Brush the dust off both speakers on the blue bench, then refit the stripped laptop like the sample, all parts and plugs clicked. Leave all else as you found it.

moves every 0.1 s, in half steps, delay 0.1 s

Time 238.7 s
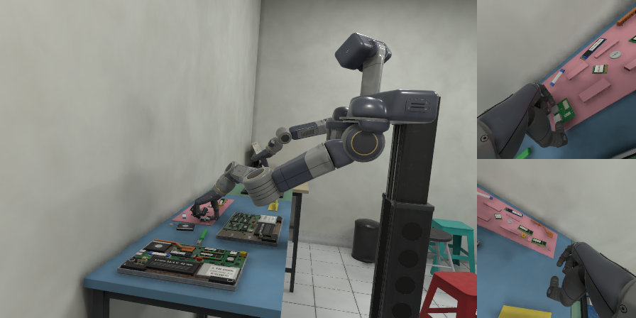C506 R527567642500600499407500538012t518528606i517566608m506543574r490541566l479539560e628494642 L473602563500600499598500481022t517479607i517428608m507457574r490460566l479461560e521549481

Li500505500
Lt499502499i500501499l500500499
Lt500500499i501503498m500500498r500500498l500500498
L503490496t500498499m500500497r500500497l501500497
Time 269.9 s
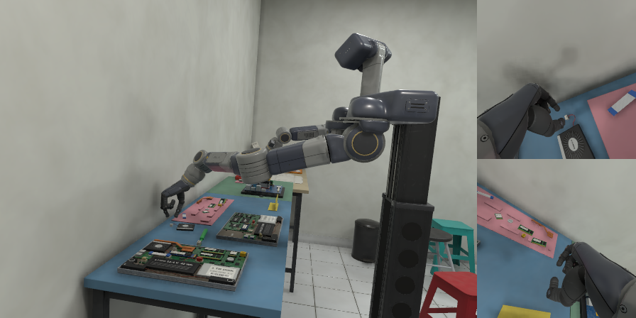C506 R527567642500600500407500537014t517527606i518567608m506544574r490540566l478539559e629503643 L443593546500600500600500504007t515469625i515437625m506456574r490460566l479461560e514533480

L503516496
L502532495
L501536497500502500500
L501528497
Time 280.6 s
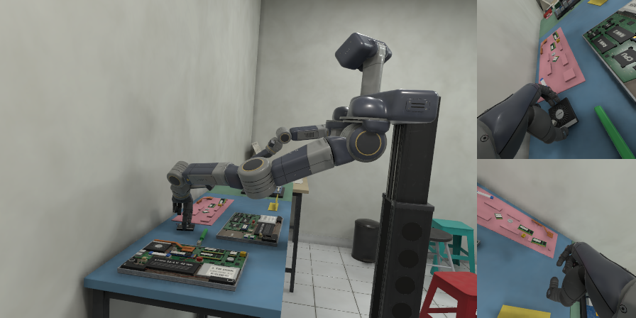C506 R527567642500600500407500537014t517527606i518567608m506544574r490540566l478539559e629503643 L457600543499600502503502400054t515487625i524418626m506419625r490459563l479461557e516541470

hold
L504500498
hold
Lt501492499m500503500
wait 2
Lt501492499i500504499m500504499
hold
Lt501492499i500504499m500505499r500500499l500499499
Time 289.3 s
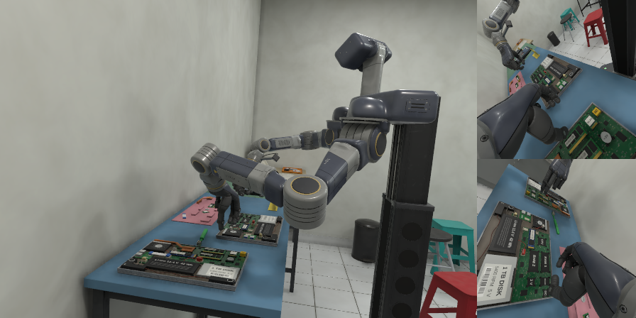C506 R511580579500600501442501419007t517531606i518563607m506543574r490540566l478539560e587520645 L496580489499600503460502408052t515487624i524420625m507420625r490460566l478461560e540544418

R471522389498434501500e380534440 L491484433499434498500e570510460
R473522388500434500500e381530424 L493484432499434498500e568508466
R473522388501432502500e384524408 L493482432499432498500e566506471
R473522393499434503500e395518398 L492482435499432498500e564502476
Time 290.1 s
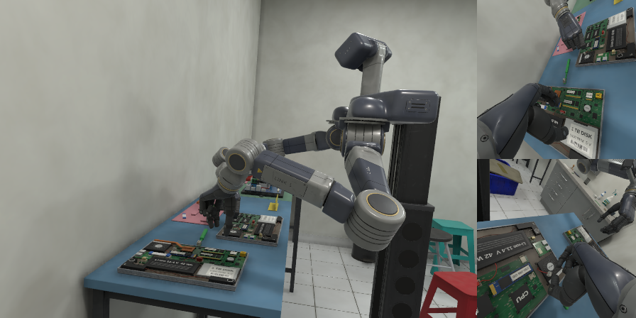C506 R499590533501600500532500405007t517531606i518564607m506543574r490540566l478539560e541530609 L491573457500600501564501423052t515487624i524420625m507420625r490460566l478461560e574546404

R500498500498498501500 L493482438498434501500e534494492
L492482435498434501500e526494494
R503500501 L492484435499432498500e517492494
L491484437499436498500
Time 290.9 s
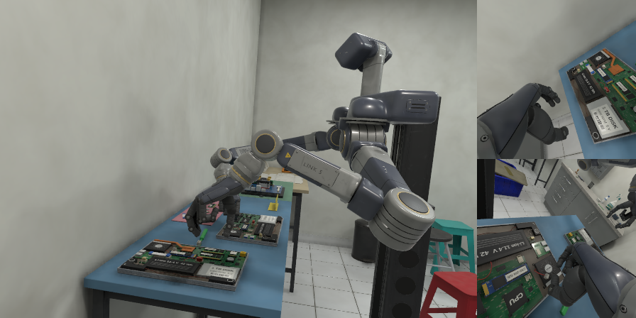C506 R499591532500600500534500406007t517531606i518564607m506543574r490540566l478539560e541530609 L488567432500600500600500498052t515487624i524420625m507420625r490460566l478461560e581544402

hold
hold
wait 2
R502498504 L502498504
R501500506 L503498505
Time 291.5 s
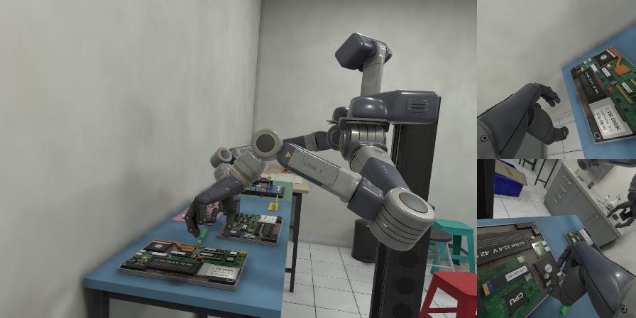C506 R499591532500600500534500406007t517531606i518564607m506543574r490540566l478539560e541530609 L488567431500600500600500502052t515487624i524420625m507420625r490460566l478461560e581545402

R501500506 L503498505
hold
hold
R504516503
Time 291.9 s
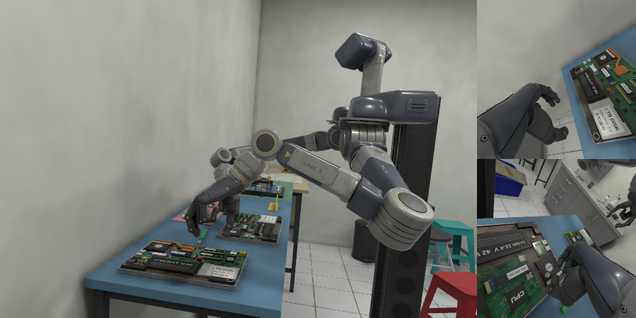C506 R499591533500600500534500406007t517531606i518564607m506543574r490540566l478539560e541531609 L488567432500600500600500502052t515487624i524420625m507420625r490460566l478461560e581545402

R504534504500498500500
R502536504500496500500
R501530502
R502520504
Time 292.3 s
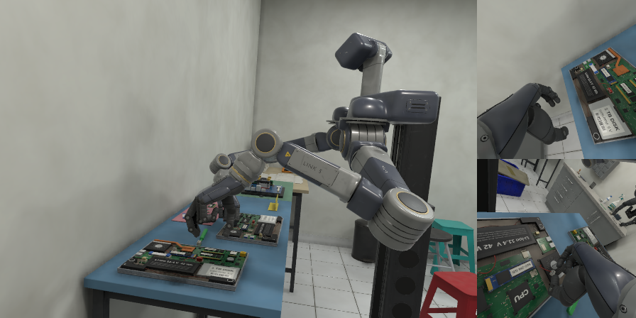C506 R499597533500600500536500407007t517531606i518564607m506543574r490540566l478539560e542534608 L488567432500600500600500502052t515487624i524420625m507420625r490460566l478461560e581545402

R503510501
R503502501
hold
hold
Rt500504500i500496500
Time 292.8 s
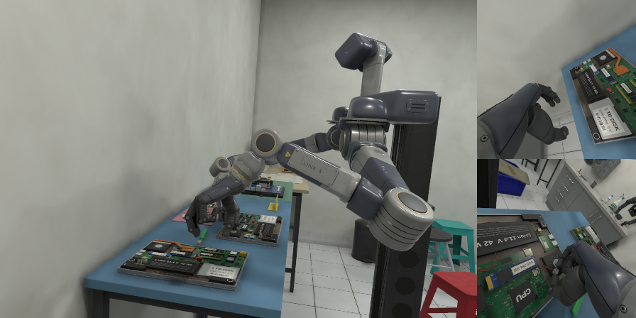C506 R499599533500600500536500407007t517531606i518564607m506543574r490540566l478539560e542536607 L488567432500600500600500502052t515487624i524420625m507420625r490460566l478461560e581545402

Rt500505500
Ri500495500
Ri500495500
Ri501495500
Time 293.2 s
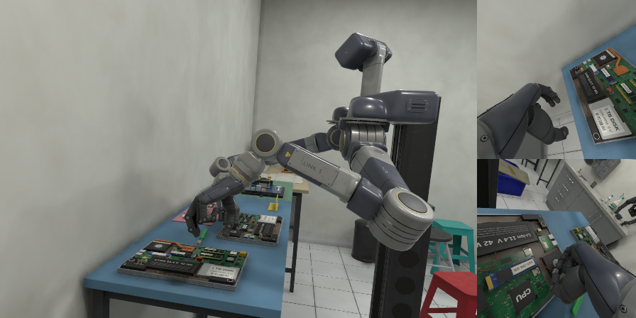C506 R499599533500600500536500407001t517536606i518559608m506543574r490540566l478539560e542536607 L488567432500600500600500502052t515487624i524420625m507420625r490460566l478461560e581545402

Rt500501500i501495500
Rt500498499i500499499l500500499
Rt500501498i500498498m500500497r500500497l500500498
R504498503498502501500l501500497
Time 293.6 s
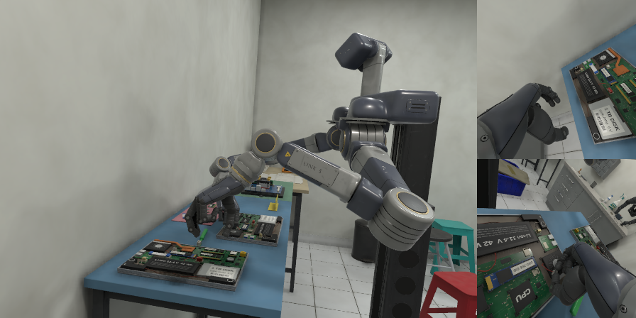C506 R499599533500600500536500407000t517535606i519556607m506544574r490540566l478539559e542535607 L488567432500600500600500502052t515487624i524420625m507420625r490460566l478461560e581545402

R508494507498512501500t501503499i501497499m500500497r500500497
R513492513500526500500m500500497r500500497l501500498e520494535
R520494521502542499500m500500497r500500497l500500498e536492554
R524496526500554500500t500503499i500497499m500500497l500500498e547494562
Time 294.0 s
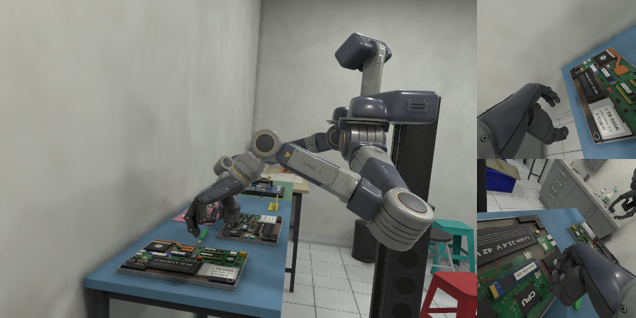C506 R500598535500600500522500403000t518535606i519556608m506544570r490540562l479539556e544535612 L488567432500600500600500502052t515487624i524420625m507420625r490460566l478461560e581545402

R527500527500556500500m500500497r500501498l500501498e551492561
R525502523500552500500e542488548
R516504514500534500500
R508504507500516500500
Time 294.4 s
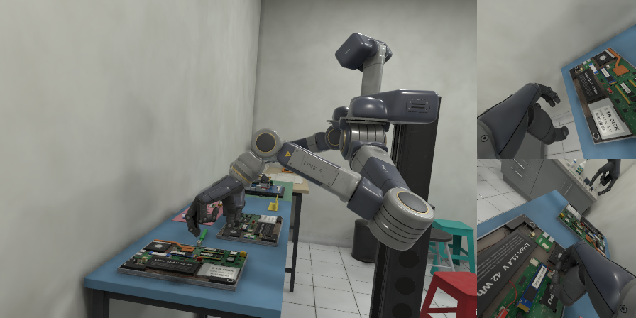C506 R505599540500600500483500401000t517535606i519556608m506544567r490541560l479540554e554533625 L488567432500600500600500502052t515487624i524420625m507420625r490460566l478461560e581544402

R504504503500506500500
hold
hold
hold
R504504503
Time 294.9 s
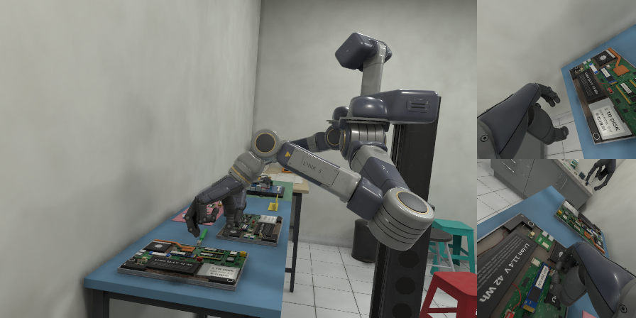C506 R506599541500600500479500402000t517535606i519556608m506544567r490541560l479540554e556533626 L488567432500600500600500502052t515487624i524420625m507420625r490460566l478461560e581544402

R505508502
R504506500
R504504500
R503504501
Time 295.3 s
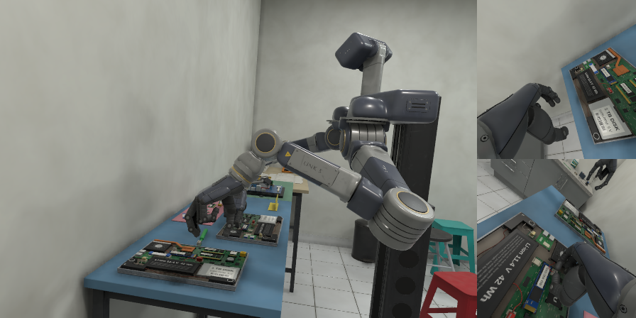C506 R506600541500600500479500402000t517535606i519556608m506544567r490541560l479540554e556533626 L488567432500600500600500502052t515487624i524420625m507420625r490460566l478461560e581544402

R503504501
hold
hold
hold
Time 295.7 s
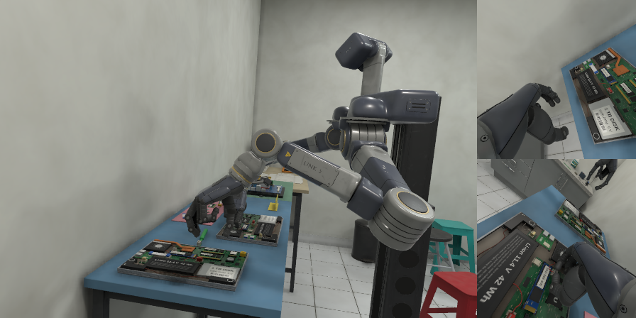C506 R506600541500600500479500402000t517535606i519556608m506544567r490541560l479540554e556533626 L488567432500600500600500502052t515487624i524420625m507420625r490460566l478461560e581544402

hold
hold
R504504503
R504506503
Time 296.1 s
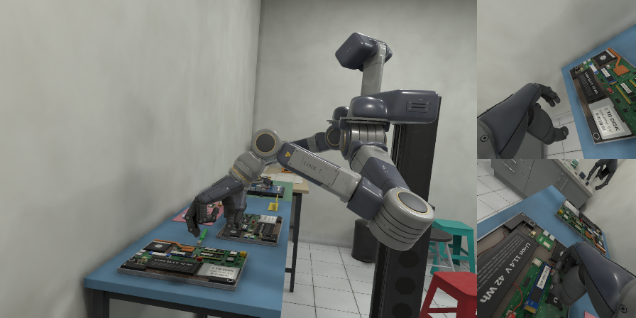C506 R506600541500600500479500402000t517535606i519556608m506544567r490541560l479540554e556533626 L488567432500600500600500502052t515487624i524420625m507420625r490460566l478461560e581544402

hold
hold
hold
Rt500501500i500497499
Rt500501500i500499500
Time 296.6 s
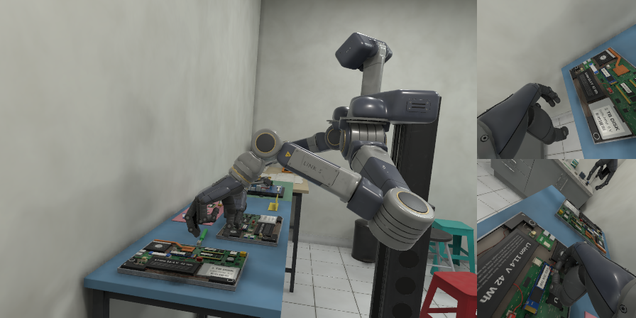C506 R506601541500600500479500402000t517535606i519556608m506544567r490541560l479540554e556534626 L488567432500600500600500502052t515487624i524420625m507420625r490460566l478461560e581544402

Rt500499500i500501500
Rt500497500i500503500
hold
Rt500499500
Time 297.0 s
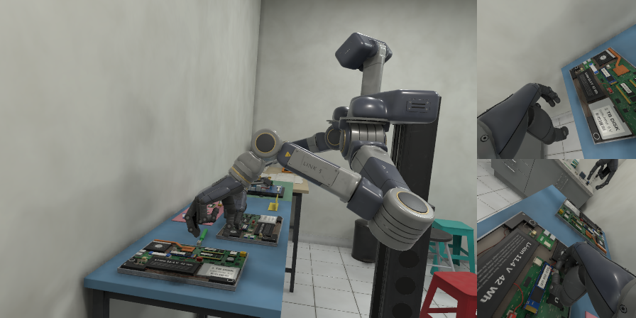C506 R506601541500600500479500402002t517534606i518558608m506544567r490541560l479540554e556534626 L488567432500600500600500502052t515487624i524420625m507420625r490460566l478461560e581544402

R503490501
R502474499
R502462499i499502500m500500503r500500502l500500502
R503460501m500500505r500499503l500499504
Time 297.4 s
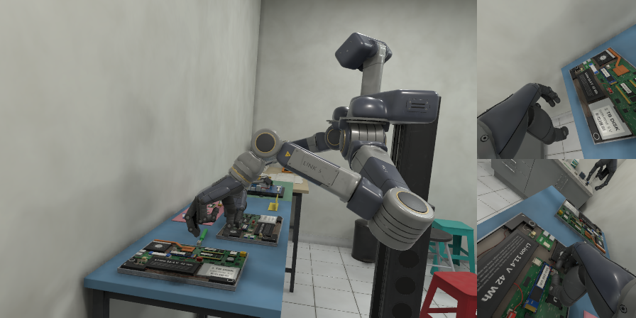C506 R506599541500600500479500402003t517533606i518560608m506544567r490541560l479540554e556533626 L488567432500600500600500502052t515487624i524420625m507420625r490460566l478461560e581544402

R503468501m500500506r500498503e496478504
R501482502m500500502r500499503l500499503
Rm500500502
R503498501m500500502r500500502
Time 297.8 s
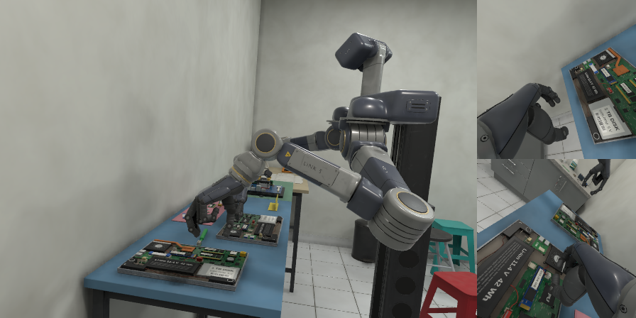C506 R506592541500600500479500402004t517533606i518562609m506543572r490539563l479539558e556529627 L488567432500600500600500502052t515487624i524420625m507420625r490460566l478461560e581545402

Rr500501502
hold
hold
R501498502508494494500t501498500i500501499
R501498502513488487500
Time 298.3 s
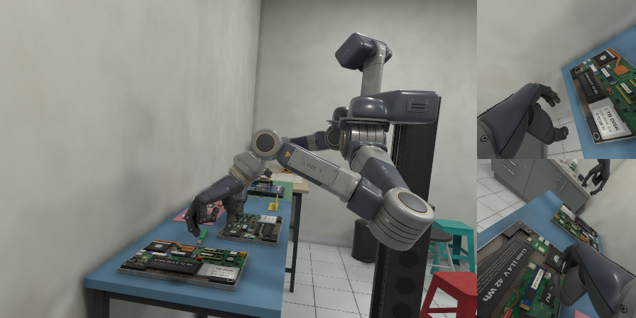C506 R506592541501600501480501402004t517533606i518562608m507543574r490540566l478539559e554528626 L488567432500600500600500502052t515487624i524420625m507420625r490460566l478461560e581545402

R499498503511490490500t500498501
R501500502506494495500
hold
hold
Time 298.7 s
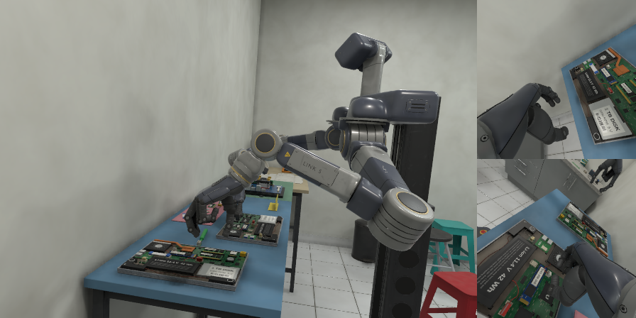C506 R506592542507599508486509401007t517531606i518563608m507543574r490540566l478539559e551526623 L488567432500600500600500502052t515487624i524420625m507420625r490460566l478461560e581545402

hold
R504516503
R502532504
R502536504
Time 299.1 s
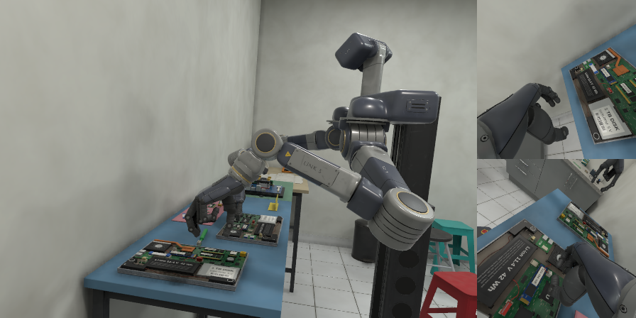C506 R506594542507599508486509401007t517531607i518563608m507543574r490540566l478539559e551527623 L488567432500600500600500502052t515487624i524420625m507420625r490460566l478461560e581545402

R501530502
R503520501498500501500e501510497
R503510501e499502498
hold
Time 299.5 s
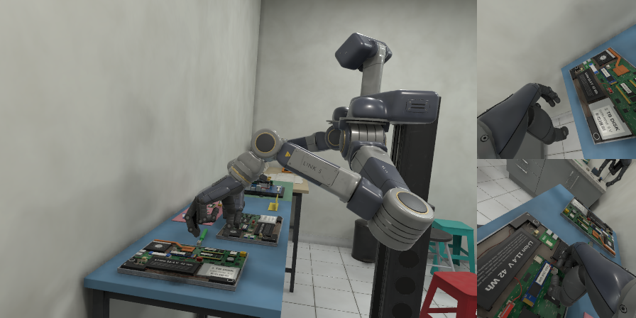C506 R506600542507599508486509401007t517531607i518563608m507543574r490540566l478539559e551531622 L488567432500600500600500502052t515487624i524420625m507420625r490460566l478461560e581545402

hold
hold
Rt500505499i500495500
hold
Rt500504500
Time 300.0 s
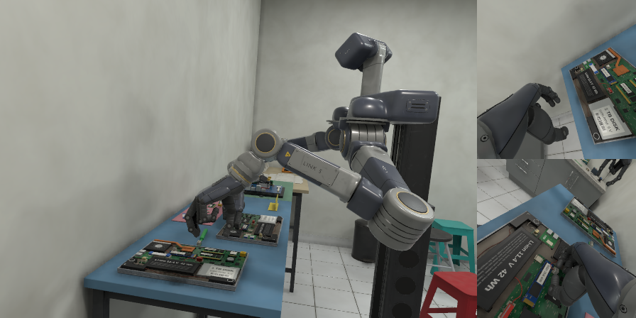C506 R506601542507599508486509401004t517533606i518561608m507543574r490540566l478539559e551531622 L488567432500600500600500502052t515487624i524420625m507420625r490460566l478461560e581545402

Rt500502500i500501500
hold
Rt500501500
Rt500502500
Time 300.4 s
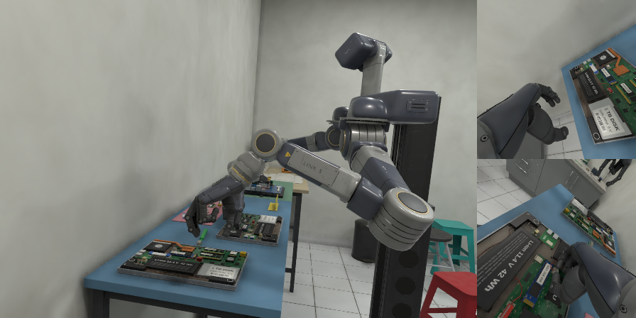C506 R506601542507599508486509401001t517536606i518560608m507543574r490540566l478539559e551531622 L488567432500600500600500502052t515487624i524420625m507420625r490460566l478461560e581545402

Rt500502500
Rt500503500
hold
Rt500499500
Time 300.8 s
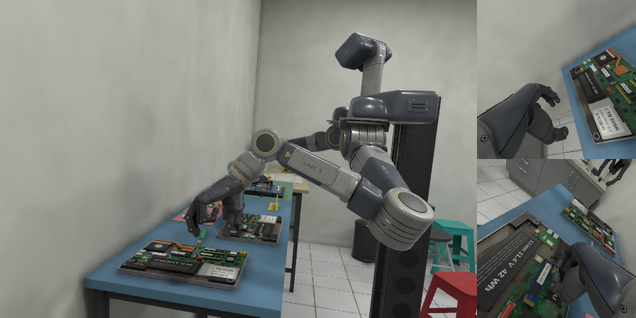C506 R506601542507599508486509401000t517538606i518561608m507543574r490540566l478539559e551531622 L488567432500600500600500502052t515487624i524420625m507420625r490460566l478461560e581545402

Rt500499499i500497499r500500499
Rt501500498i501496498m500500497r500500497l501500498
hold
Rm500500497r500500497l501500497
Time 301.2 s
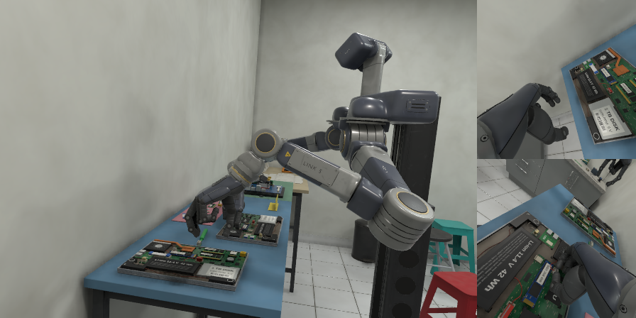C506 R506601542507599508486509401000t518537606i518559607m507543572r491540564l479539558e551531622 L488567432500600500600500502052t515487624i524420625m507420625r490460566l478461560e581545402

Rt500502499m500500497r500500497
R503494501498502501500i500498500m500500497l500500498
R503484501494506505500m500500497r499501497l500501498
R502484499491508509500
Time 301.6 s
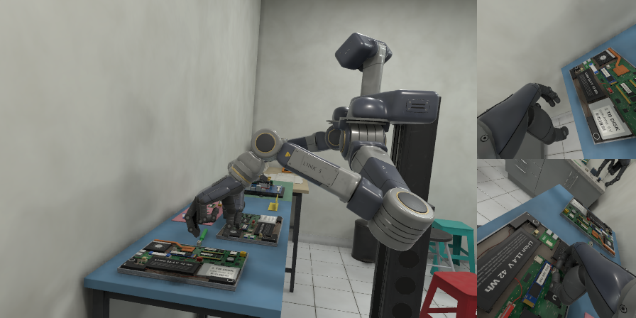C506 R506600542506600507485508401000t518537606i519559607m507543568r491540561l479539555e551531623 L488567432500600500600500502052t515487624i524420625m507420625r490460566l478461560e581545402

R504496498489508510500m500501498
R504504498493506508500r500501499
R502502499496504504500
R503500501
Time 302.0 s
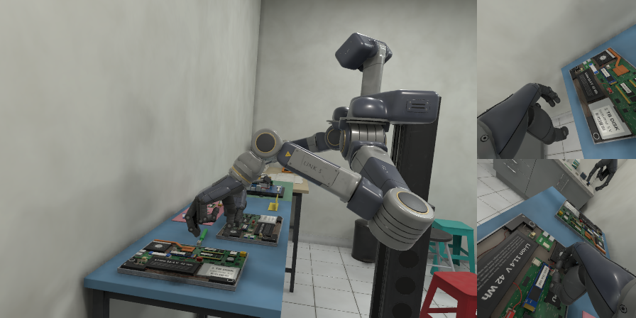C506 R506599541500600500480500402000t518537606i519559608m507544566r490541559l479540554e556533626 L488567432500600500600500502052t515487624i524420625m507420625r490460566l478461560e581545402

R503500501
hold
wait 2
R503502501
R504506503
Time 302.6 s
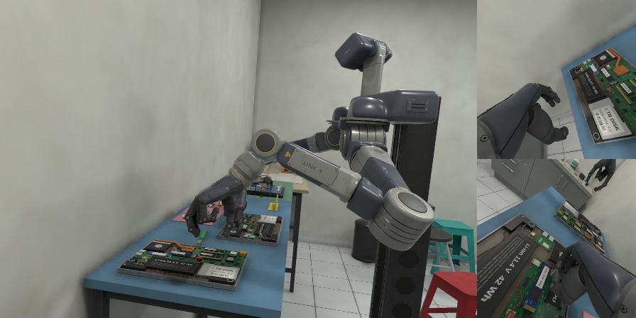C506 R506599541500600500479500402000t518537606i519559608m507544566r490542559l479540554e556533626 L488567432500600500600500502052t515487624i524420625m507420625r490460566l478461560e581545402

R504506503
R503504501
hold
Ri500498499
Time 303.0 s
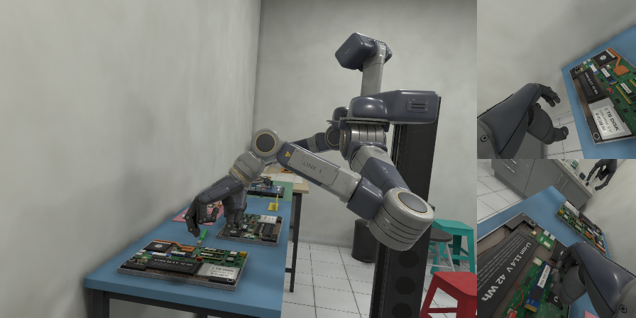C506 R506601541500600500479500402000t518537605i519559608m507544566r490542559l479540554e557534626 L488567432500600500600500502052t515487624i524420625m507420625r490460566l478461560e581545402

hold
hold
R501500502
R501502502
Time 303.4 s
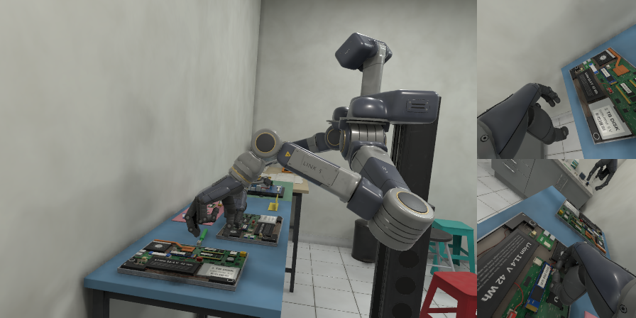C506 R506601541500600500479500402000t518537605i518559608m507544566r490542559l479540554e556534626 L488567432500600500600500502052t515487624i524420625m507420625r490460566l478461560e581545402

hold
hold
R503500501
hold
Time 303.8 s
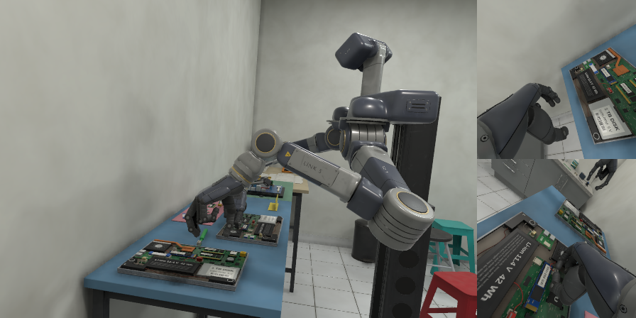C506 R506601541500600500479500402000t518537605i518559607m507544566r490542559l479540554e556534626 L488567432500600500600500502052t515487624i524420625m507420625r490460566l478461560e581545402

hold
Rt500501500i500499500
Rt500499500i500501500
Rt500498500i500502500
hold
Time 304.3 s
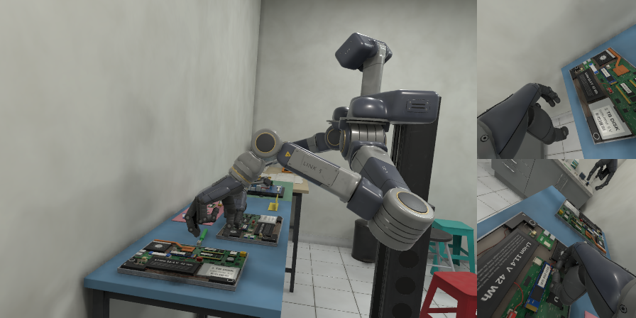C506 R506601541500600500479500402000t517537605i518559607m507544566r490542559l479540554e556534626 L488567432500600500600500502052t515487624i524420625m507420625r490460566l478461560e581545402

Rt500498500
R503496501t500498500m500499504r500499503l500500502
R503482501t500498501m500499505r500498503
R501464502m500500506r500498504e493474504
